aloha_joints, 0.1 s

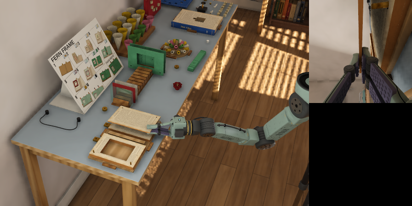R joints 45 24 -77 120 -5 -34 -57, 809 248 56, 88 47 5, 0 12 -99, 3. Torso joints 603. Base. Camera 330 1406 1220, 29 -72 -63, -92 -38 1
[0.792, 0.420, -1.336, 2.095, -0.091, -0.592, -0.987, 0.02, 0.603, 0.000, 0.000, 0.000]

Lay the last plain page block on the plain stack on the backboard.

[0.800, 0.415, -1.344, 2.092, -0.092, -0.586, -0.992, 0.00, 0.603, 0.000, 0.000, 0.000]
